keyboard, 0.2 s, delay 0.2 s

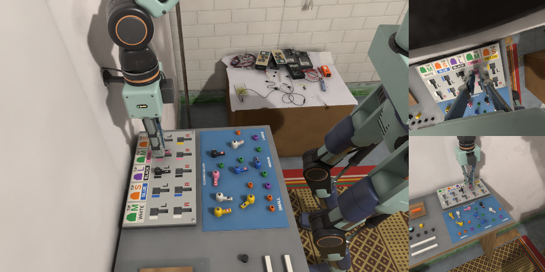R -120 464 429, 0 100 1, -2 -1 100, 14. Base. Camera 514, -3 72 70, 100 4 0

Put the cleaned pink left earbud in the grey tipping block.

> f1 x4
